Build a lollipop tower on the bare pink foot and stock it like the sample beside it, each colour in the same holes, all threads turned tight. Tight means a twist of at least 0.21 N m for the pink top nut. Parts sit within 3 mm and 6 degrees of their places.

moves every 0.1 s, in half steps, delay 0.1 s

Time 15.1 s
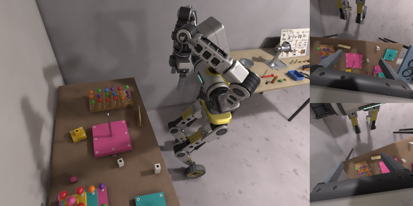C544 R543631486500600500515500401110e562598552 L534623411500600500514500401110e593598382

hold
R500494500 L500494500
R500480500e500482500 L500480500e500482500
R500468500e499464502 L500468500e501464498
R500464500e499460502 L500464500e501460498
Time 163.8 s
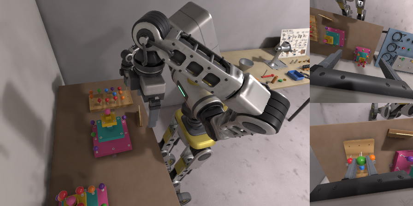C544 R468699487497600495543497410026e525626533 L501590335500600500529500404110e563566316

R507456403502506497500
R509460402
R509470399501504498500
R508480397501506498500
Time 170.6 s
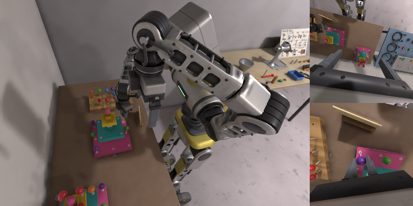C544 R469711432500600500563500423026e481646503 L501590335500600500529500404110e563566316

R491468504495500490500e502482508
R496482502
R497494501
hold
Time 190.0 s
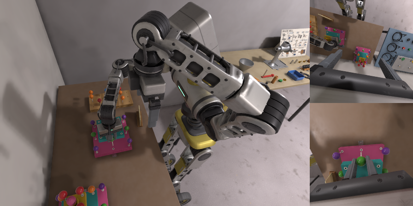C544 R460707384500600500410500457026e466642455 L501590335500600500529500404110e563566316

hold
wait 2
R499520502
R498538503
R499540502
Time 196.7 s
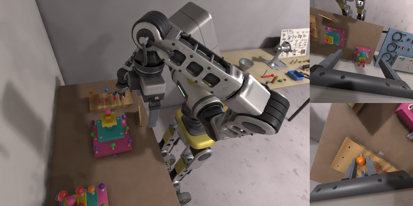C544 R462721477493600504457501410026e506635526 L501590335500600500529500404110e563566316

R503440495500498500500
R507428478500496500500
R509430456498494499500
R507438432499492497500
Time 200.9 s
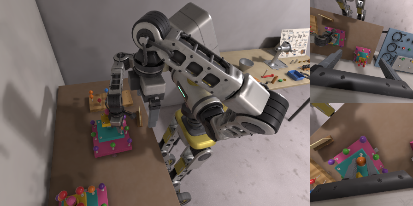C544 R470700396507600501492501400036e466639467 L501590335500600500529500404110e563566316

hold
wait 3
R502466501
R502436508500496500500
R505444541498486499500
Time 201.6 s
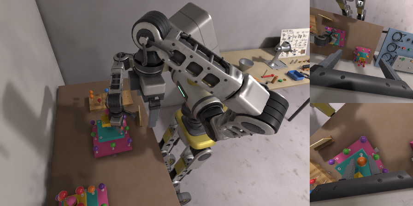C544 R470695396507600500492501400036e466636468 L501590335500600500529500404110e563566316

R512468576497476501500
R512484597497468501500e523484599
R513494603497466501500
R516500602497466498500
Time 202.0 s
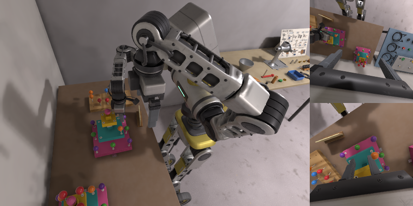C544 R472688413507600500512499401036e471633488 L501590335500600500529500404110e563566316

R516502602497464498500
R511504603497464501500
R505508605497464501500
R497514602497464501500
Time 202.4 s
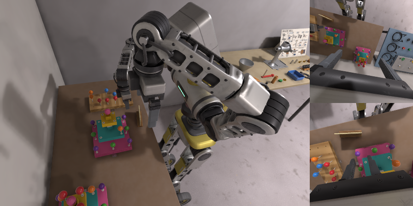C544 R475689435507600498537496407036e485633510 L501590335500600500529500404110e563566316

R488520599497464501500
R476526596497464501500
R466532592497464501500
R463536590497464501500
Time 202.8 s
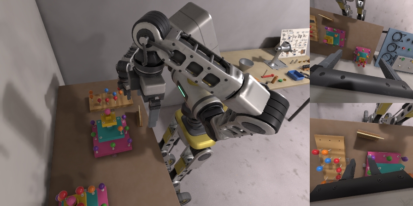C544 R472694457507600497561494421036e501633524 L501590335500600500529500404110e563566316

R458538589497464501500
R456538588497464501500
R458538587496466502500
R459540585496466502500
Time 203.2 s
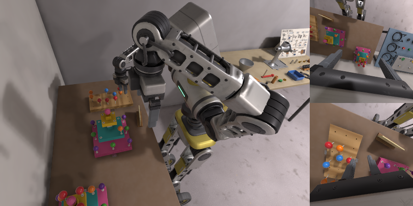C544 R463702476507600496579492440036e509632528 L501590335500600500529500404110e563566316

R460542579499468502500
R474550552499478502500
R490558524499488502500
R499558506
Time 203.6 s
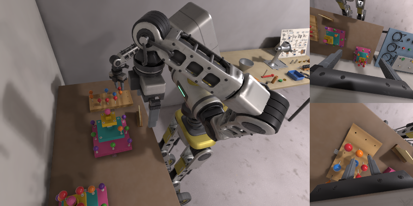C544 R456714491507600496590492457036e509633528 L501590335500600500529500404110e563566316

R503550499
R503530499
hold
hold
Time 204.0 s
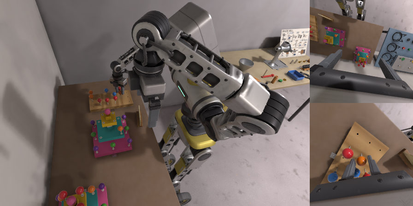C544 R456721491507600496590492457036e507635527 L501590335500600500529500404110e563566316

hold
hold
R500500500500500500487
hold
hold
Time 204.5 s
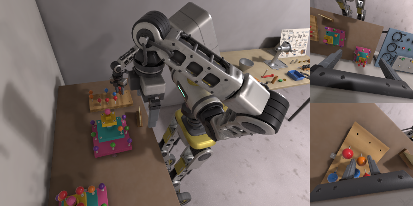C544 R456721491507600496590492457026e507635527 L501590335500600500529500404110e563566316

hold
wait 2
R497470501
R497440498500498500500
R497426482500492500500
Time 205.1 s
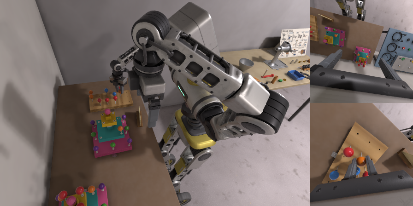C544 R456713490507600496591492458026e509634528 L501590335500600500529500404110e563566316

R501426461501486503500
R504434437501478503500
R507442422499474502500e471494486
R508450413499472502500e458494481
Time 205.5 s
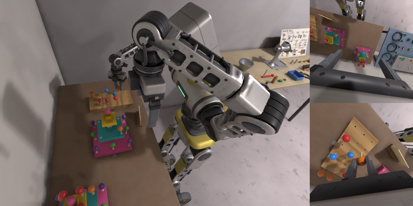C544 R456700478505600497596494471026e507632527 L501590335500600500529500404110e563566316

R510456409501470503500e452498475
R511460408501470503500e446498469
R510462405501472503500
R511466403498472503500
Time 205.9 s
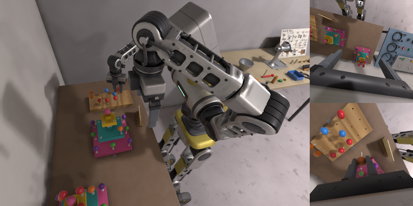C544 R459691458503600499600496493026e495631519 L501590335500600500529500404110e563566316

R511468403498472503500
R510470405501472503500
R508470404501470503500
R508472404501470503500
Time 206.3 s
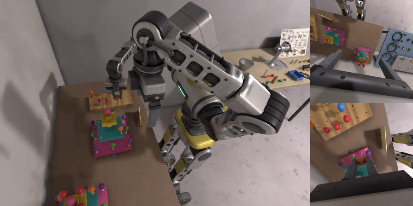C544 R461684437501600499599499515026e481631506 L501590335500600500529500404110e563566316

R510478409501474503500
R508506439499482502500e467496447
R504532472
R500526493500498500500
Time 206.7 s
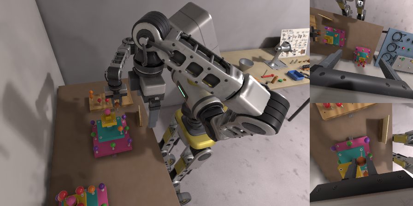C544 R463686423500600500596500529026e474630494 L501590335500600500529500404110e563566316

R499510497
hold
hold
hold
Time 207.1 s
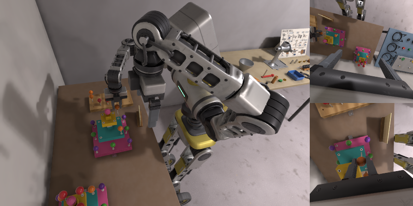C544 R462686423500600500596500529026e473631494 L501590335500600500529500404110e563566316

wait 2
R500520500
R500540500
R500542500
R500532500
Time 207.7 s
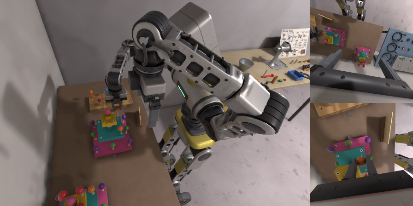C544 R462692423500600500596500529026e473634494 L501590335500600500529500404110e563566316

R500526500
R500524500
R500520500503500502500
R501516498505500503500
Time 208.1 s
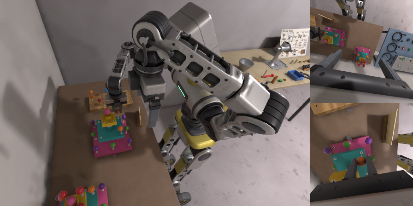C544 R462697423500600500596500529026e473636493 L501590335500600500529500404110e563566316

R503512499507500504500
R501510498507500504500
R501506498
hold
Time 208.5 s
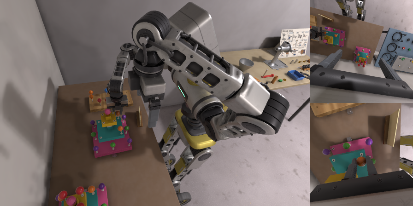C544 R463700422497600505596501529026e472637491 L501590335500600500529500404110e563566316

hold
R500502500500500500510
hold
hold
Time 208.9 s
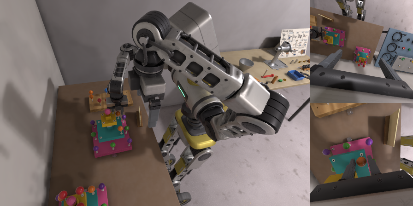C544 R463700422497600505596501529036e472637491 L501590335500600500529500404110e563566316

hold
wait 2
R499468502
R494440506500498500500
R473452528499488497500
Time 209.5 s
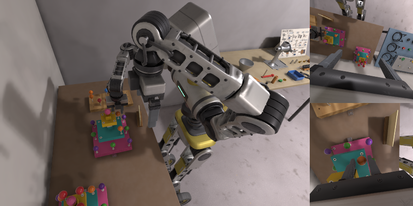C544 R462694423497600505596501530036e472634491 L501590335500600500529500404110e563566316

R448486553498478496500
R431510568498474496500e525492546
R428522570498474496500
R429524569496474495500
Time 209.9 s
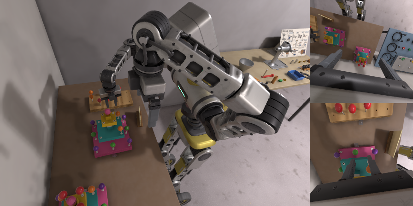C544 R449694436499600503589499546036e477633500 L501590335500600500529500404110e563566316

R430526570496472495500
R428526570497472498500
R429526569497472498500
R429526569497472498500
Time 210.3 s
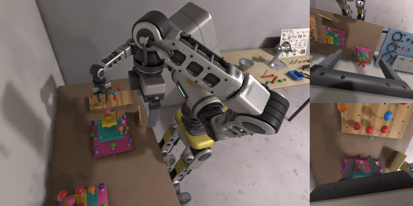C544 R433699451503600500577498563036e480635504 L501590335500600500529500404110e563566316

R429526569497472498500
R429526569497472498500
R429526569497472498500
R433526566497474498500e478512463
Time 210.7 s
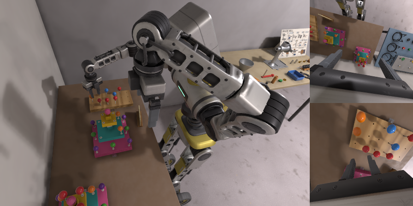C544 R416706468506600498561498579036e478638500 L501590335500600500529500404110e563566316

R436528561496476500500e473512452
R456542541496482500500
R478556519498490499500
R495558504
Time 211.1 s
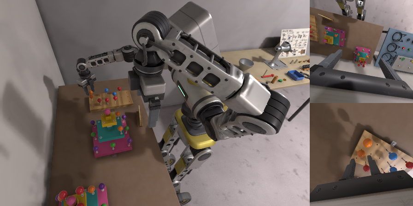C544 R408714476507600495552500585036e473643490 L501590335500600500529500404110e563566316

R501550498502498501500
R501532498
hold
hold
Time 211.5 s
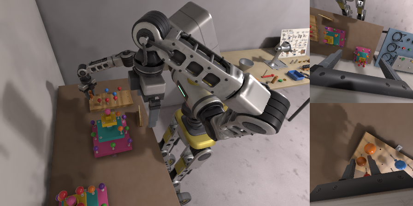C544 R408721476507600496552500586036e473646488 L501590335500600500529500404110e563566316

hold
R500498500500500500487
hold
hold
hold
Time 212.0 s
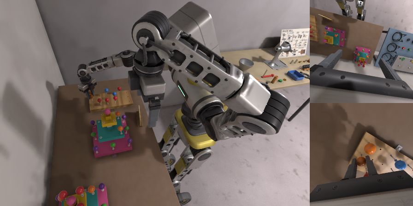C544 R408721476507600496552500586026e473646488 L501590335500600500529500404110e563566316

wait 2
R497472501
R498442499
R506430483499496502500
R516434460501490503500
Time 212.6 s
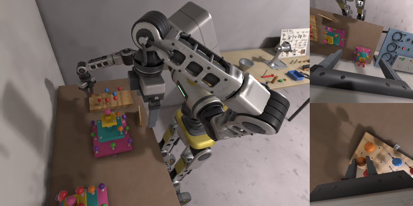C544 R408713475507600496551500586026e474642492 L501590335500600500529500404110e563566316

R527444439501486503500e507466526
R534456422501484503500
R539462416499484502500
R539460416499482502500
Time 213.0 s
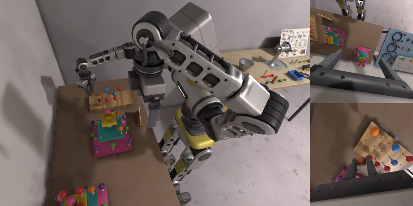C544 R414702461504600497542501591026e475636496 L501590335500600500529500404110e563566316

R539462416502482501500
R539460416501482503500
R539462416501482503500e488478478
R539462416501484503500
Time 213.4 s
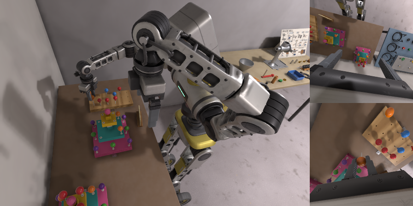C544 R423693443502600498529501596026e473632493 L501590335500600500529500404110e563566316

R537460415502484501500
R539462416500482500500
R539462416499482502500
R534470422501484503500
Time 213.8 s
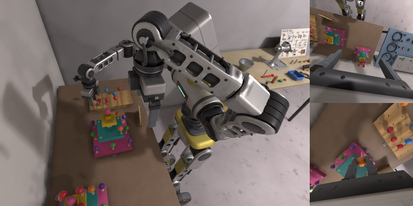C544 R431685424501600499517500599026e469629484 L501590335500600500529500404110e563566316

R524500447502488501500
R511528474500494500500
R504528493
hold
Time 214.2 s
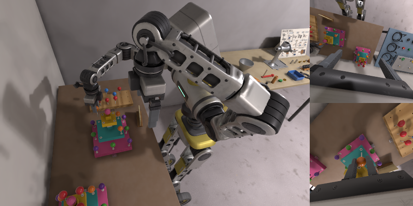C544 R436686414500600500509500600026e468631479 L501590335500600500529500404110e563566316

hold
hold
hold
hold
hold
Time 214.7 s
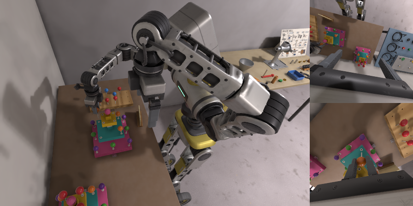C544 R436686415500600500509500600026e468631479 L501590335500600500529500404110e563566316

R498520499
R496538500e499508497
R497542501e499508497
R498532499e502512501
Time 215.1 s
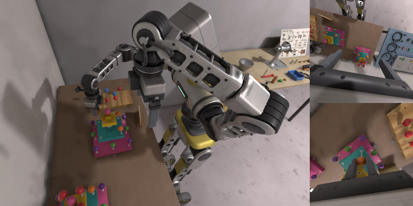C544 R435693414500600500509500600026e468632479 L501590335500600500529500404110e563566316

R500526500
R500520500
R500520500501500498500
R498518499501500494500
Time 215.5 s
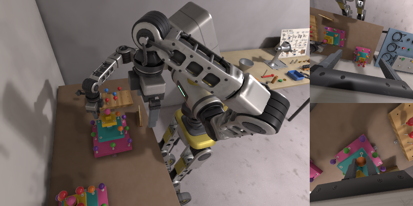C544 R435697414501600500509500600026e468635478 L501590335500600500529500404110e563566316

R498516499503500492500
R498512499501500494500
R500506500500500496500
R500502500
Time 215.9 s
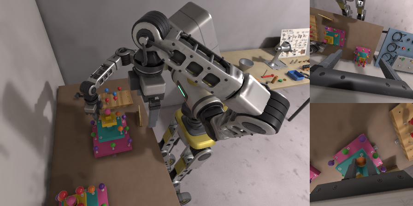C544 R435700414506600501509498600026e467636476 L501590335500600500529500404110e563566316

hold
hold
R500502500500500500510
hold
hold
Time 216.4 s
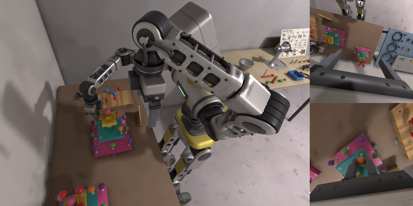C544 R435700414506600501509498600036e467636476 L501590335500600500529500404110e563566316

hold
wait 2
R500464500
R497432505
R490426524502506501500
